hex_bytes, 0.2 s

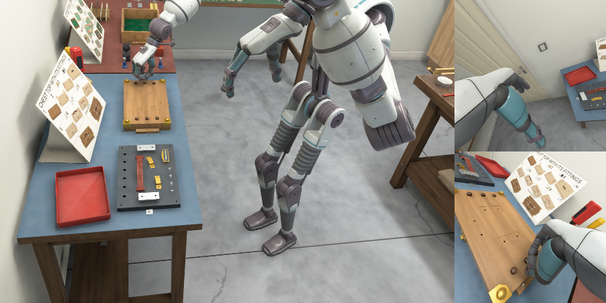R -302 1040 1748, 3 100 -4, -75 0 -66, 0, tips 24 47 134, 28 65 136, 9 54 93. L 112 491 859, 0 100 0, 86 0 51, 119, tips 21 14 152, 30 -130 154, 6 -130 154. Base. Camera 1906, 6 64 77, 99 -10 0

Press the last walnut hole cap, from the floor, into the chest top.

7F98018187FB7B2806FF67FF8127FB8017EE7FB800800800800800800800800800000800800800800800800800800800800800800
